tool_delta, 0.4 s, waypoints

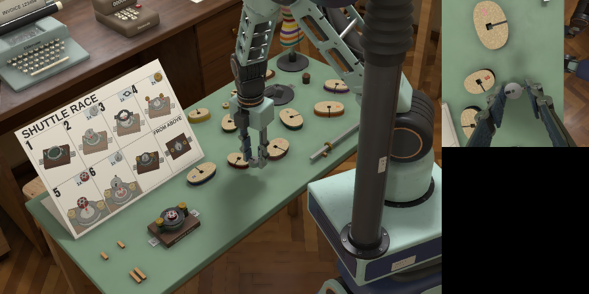R -4 965 1088, 0 100 0, 77 0 -64, 36. Base. Camera 1042, -6 65 76, 100 10 0

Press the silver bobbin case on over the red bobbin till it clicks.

R452487468499500421491 B500501500
